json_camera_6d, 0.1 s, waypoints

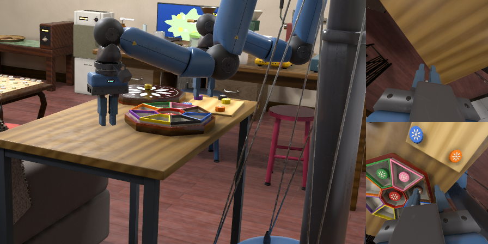R 68 -97 1858, -6 96 26, 93 -4 36, 39. L -194 -5 1435, -5 96 26, 91 -7 41, 16. Base. Camera 480, 5 -96 -26
{"right": {"position": [0.068, -0.097, 1.858], "rotation": [-0.354, -0.265, 0.897, 0.934, -0.044, 0.356], "gripper": 0.039}, "left": {"position": [-0.194, -0.005, 1.435], "rotation": [-0.409, -0.261, 0.874, 0.911, -0.065, 0.407], "gripper": 0.016}, "base": [0.000, 0.000, 0.000]}

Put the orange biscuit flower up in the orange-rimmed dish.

{"right": {"position": [0.117, -0.112, 1.926], "rotation": [-0.320, -0.267, 0.909, 0.946, -0.036, 0.322], "gripper": 0.039}, "left": {"position": [-0.193, -0.005, 1.436], "rotation": [-0.415, -0.256, 0.873, 0.908, -0.060, 0.415], "gripper": 0.017}, "base": [0.000, 0.000, 0.000]}
